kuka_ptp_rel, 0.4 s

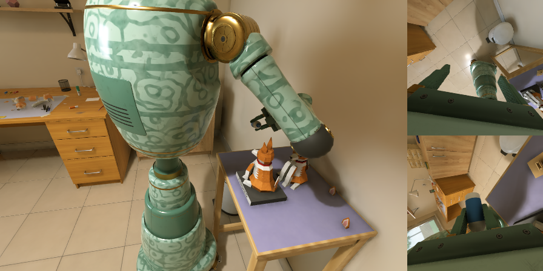R joints -2 49 -11 108 118 -86 37, 334 -239 194, 4 75 -66, 3 -66 -75, 33. L joints 65 41 -50 103 136 -151 113, 454 242 365, 0 0 -100, 0 -100 0, 110. Torso joints 481. Base. Camera -434 -483 606, 70 48 -53, 58 -81 3

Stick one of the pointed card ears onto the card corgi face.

R: PTP_REL {A1 20.11, A2 -3.67, A3 -25.59, A4 -7.72, A5 5.17, A6 -17.69, A7 29.52}
R: GRIP(29.0)
L: PTP_REL {A1 0.19, A2 0.04, A3 -0.12, A4 0.04, A5 0.17, A6 -0.01, A7 0.10}
